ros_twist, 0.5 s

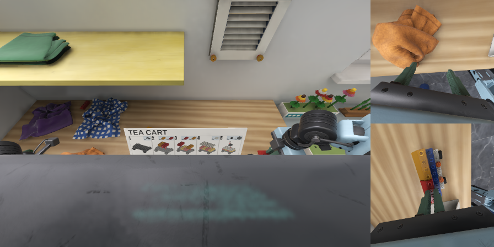R 284 -346 139, 0 1 -100, -100 0 0, 9. L 199 438 125, 0 0 -100, -30 -95 0, 76. Base. Head 0 57. Camera 114 0 625, 55 0 -84, 0 -100 0

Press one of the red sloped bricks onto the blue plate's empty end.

right_twist: {linear: {x: 0.000, y: 0.000, z: -0.019}, angular: {x: 0.00, y: 0.00, z: 0.00}}
right_gripper: {position: 0.000}
left_twist: {linear: {x: 0.000, y: 0.000, z: 0.000}, angular: {x: 0.00, y: 0.00, z: 0.00}}
left_gripper: {position: 0.076}
cmd_vel: {linear: {x: 0.000, y: 0.000}, angular: {z: 0.000}}
head: {pan: 0.00, tilt: 0.00}
